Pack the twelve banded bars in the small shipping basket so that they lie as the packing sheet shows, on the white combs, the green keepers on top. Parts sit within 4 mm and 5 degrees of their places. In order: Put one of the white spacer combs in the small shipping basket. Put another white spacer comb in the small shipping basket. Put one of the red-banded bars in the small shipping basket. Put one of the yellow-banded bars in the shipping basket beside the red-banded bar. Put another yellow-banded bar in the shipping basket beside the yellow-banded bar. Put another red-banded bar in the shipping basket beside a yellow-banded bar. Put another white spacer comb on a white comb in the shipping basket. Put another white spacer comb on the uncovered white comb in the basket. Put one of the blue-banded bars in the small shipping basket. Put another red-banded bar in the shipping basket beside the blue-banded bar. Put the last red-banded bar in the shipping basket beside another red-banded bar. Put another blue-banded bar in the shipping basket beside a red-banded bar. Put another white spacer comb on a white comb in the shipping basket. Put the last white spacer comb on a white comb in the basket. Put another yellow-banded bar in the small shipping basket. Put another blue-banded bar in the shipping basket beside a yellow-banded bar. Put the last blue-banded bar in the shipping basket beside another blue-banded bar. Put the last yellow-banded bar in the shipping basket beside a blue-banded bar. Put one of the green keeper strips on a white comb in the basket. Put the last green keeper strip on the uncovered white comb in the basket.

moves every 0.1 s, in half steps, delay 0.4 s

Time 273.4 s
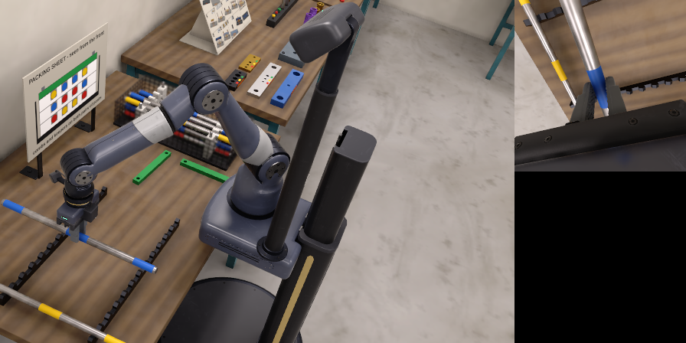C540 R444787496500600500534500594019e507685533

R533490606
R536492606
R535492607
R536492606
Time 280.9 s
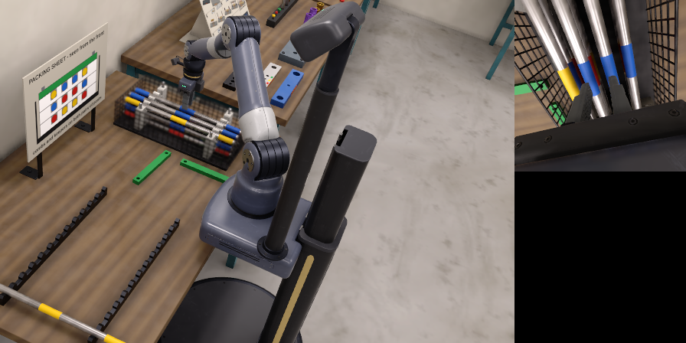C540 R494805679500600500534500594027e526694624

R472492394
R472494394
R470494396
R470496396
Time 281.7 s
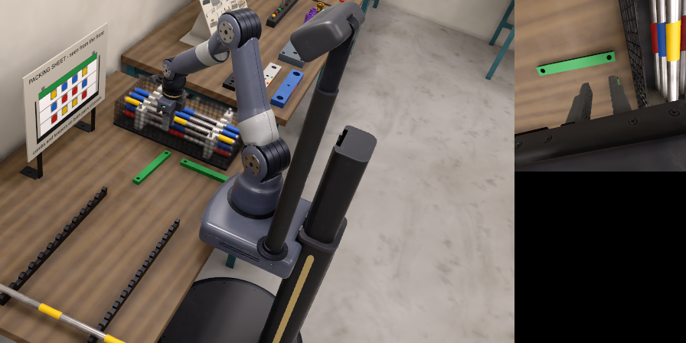C540 R481800635500600501534499594027e522678598

R470500396
R472498394
R472498394
R470498396
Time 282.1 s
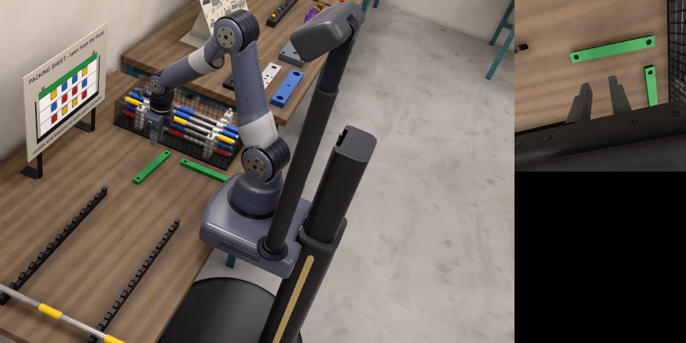C540 R475800612500600501534499594027e520675587

R470500396
R472500394
R470500396498500499500
R469498395
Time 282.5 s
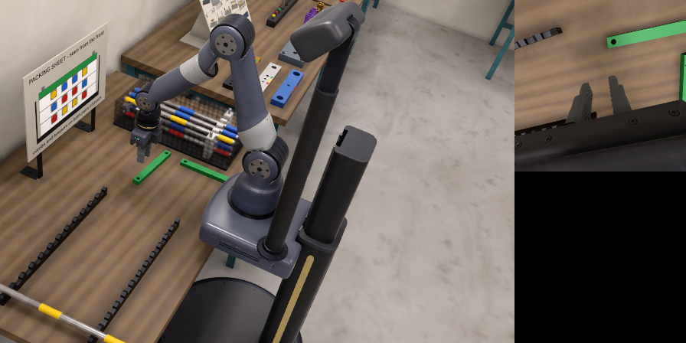C540 R469800589500600501534499594027e518674576

R470498396
R472500394
R470500396
R470500396
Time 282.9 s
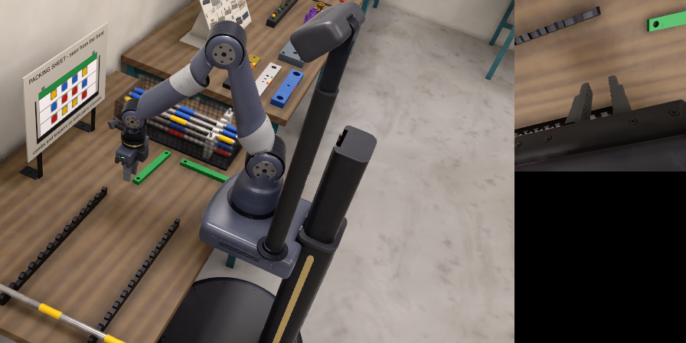C540 R462800566500600501534499594027e514674566

R470498396
R470498396
R472498397
R472500397
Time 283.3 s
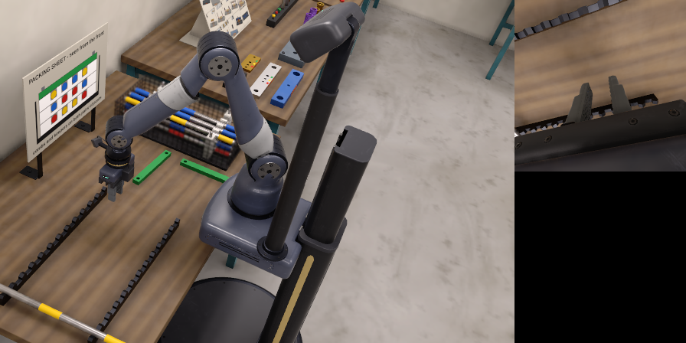C540 R456800543500600501534499594027e510677555

R473500396
R472500397
R474498398
R472498397
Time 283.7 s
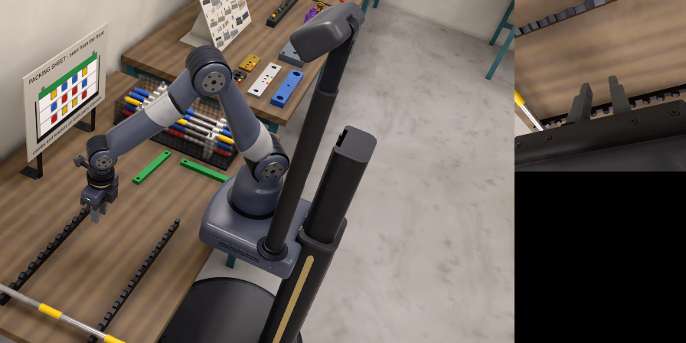C540 R449800521500600501534499594027e506682544

R472498397
R472500397
R474500398
R475500407
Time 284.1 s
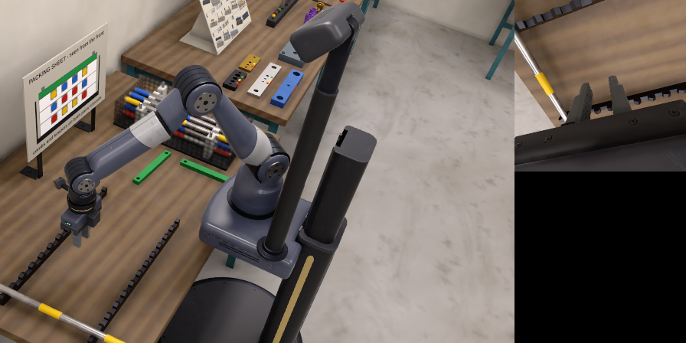C540 R443800498500600501534499594027e502689532

R480498417
R485498441
R491498464
R497498483
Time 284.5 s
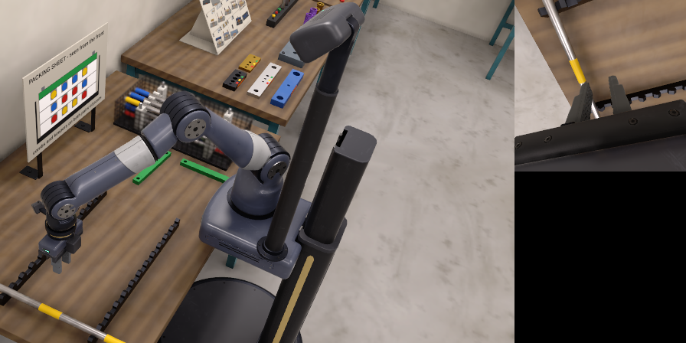C540 R437800475500600501535499594027e497701521

hold
hold
R500498503
hold
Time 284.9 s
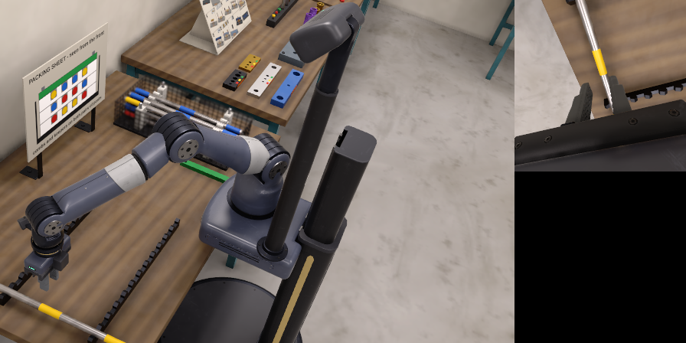C540 R433800463500600501535499594027e495711513

hold
R502498504
R501498506
hold
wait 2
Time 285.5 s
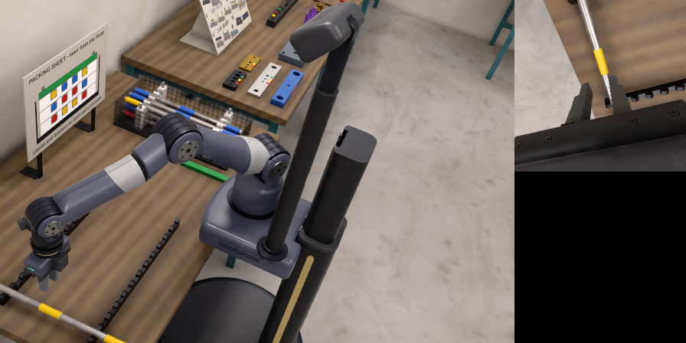C540 R433800463500600501535499594027e495711513

R503514502498500499513
R504534501
R504562501
R504580501
R503584502
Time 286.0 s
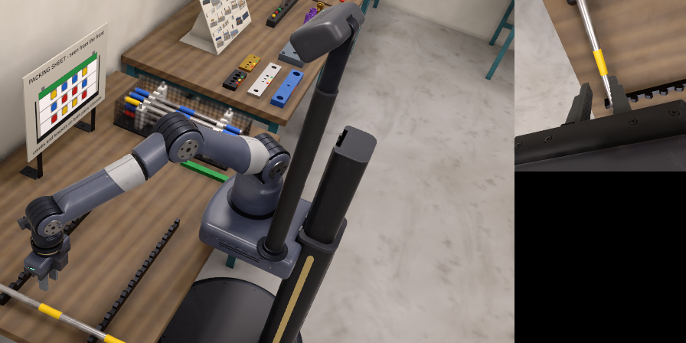C540 R433800464500600500535500594027e495711513

R502574501
R500560503
R500548503
R502536501
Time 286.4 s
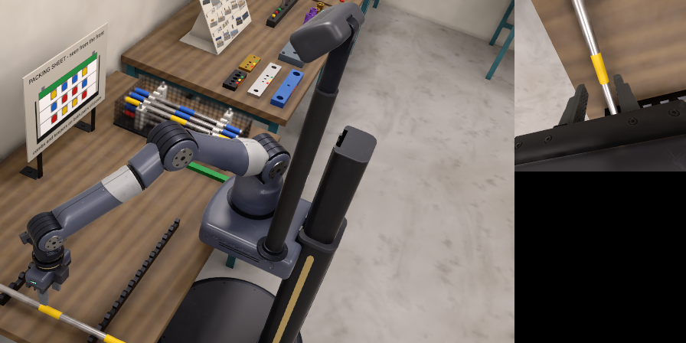C540 R434814464501600500535500594040e493717511

R503526502
R502512501
R502504501
hold
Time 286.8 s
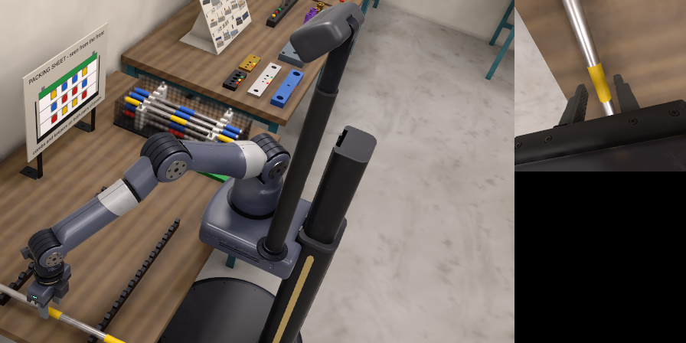C540 R434827464501600500535500594040e490724510

hold
hold
hold
R502498501500500500460
hold
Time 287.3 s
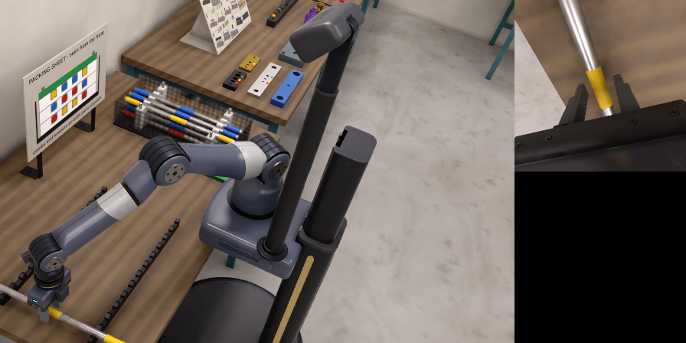C540 R434830464500600500534500594040e489727509

hold
hold
hold
hold
R502488501
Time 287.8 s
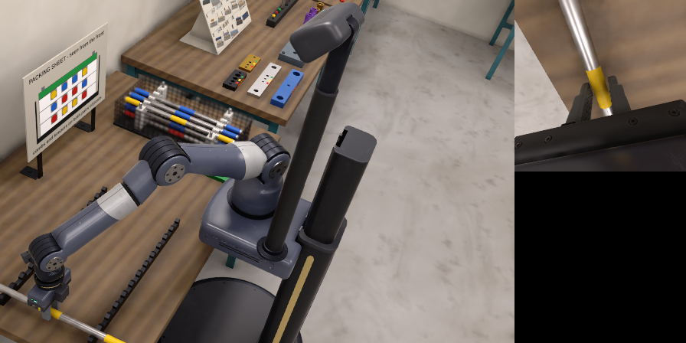C540 R434830464501600500534500594021e489727509

R502470501
R500442500
R500416500
R502412501
R502432501
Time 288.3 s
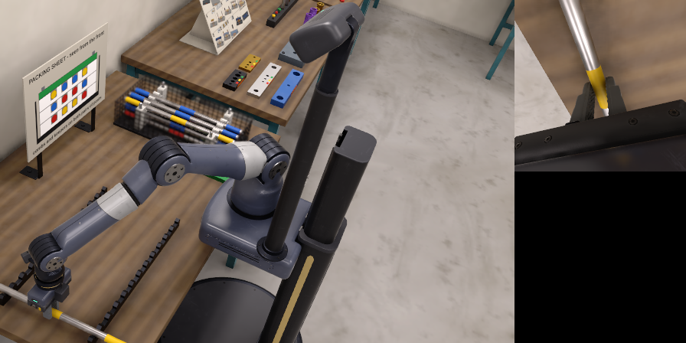C540 R434830464501600500534499594019e490727509

R502462501
hold
R500490500
hold
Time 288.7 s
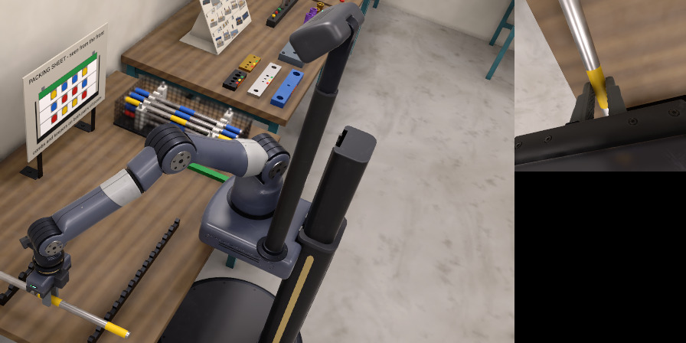C540 R434815464501600500535500594019e492718511

hold
hold
hold
R504492501
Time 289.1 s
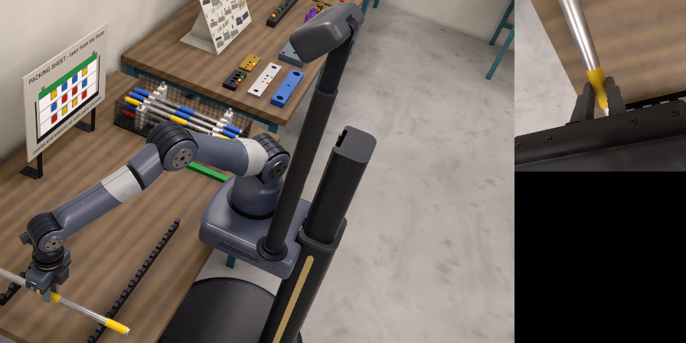C540 R434812464501600500535500594019e493717511

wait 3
R503472502
R503450507
R507424522
R514408542
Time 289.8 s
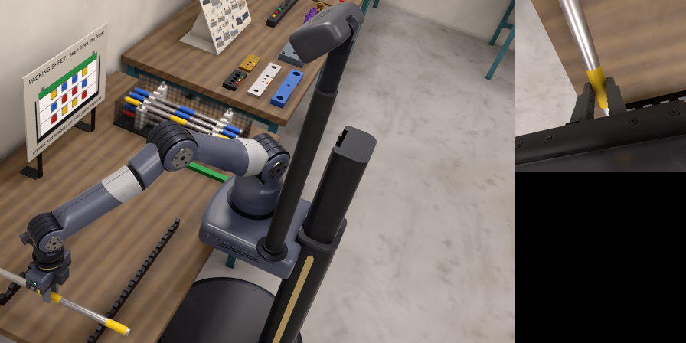C540 R434812464501600500535500594019e493716511

R521408564
R527424580
R529442594
R531452598
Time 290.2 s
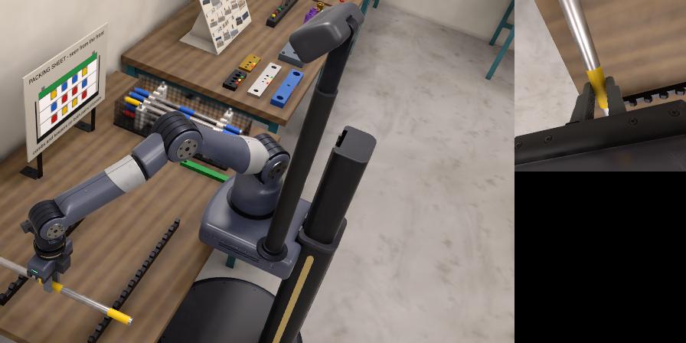C540 R435802467501600500535500594019e495711514

R532464603
R534470605
R535476607
R533480606
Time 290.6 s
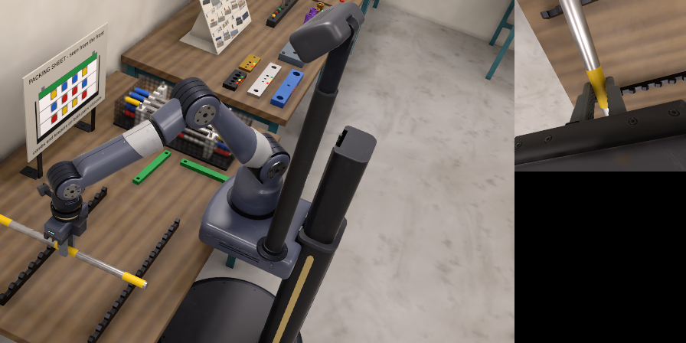C540 R440788484500600500534500594019e502693525

R533486606
R535488607502500501500
R535490607
R536492606
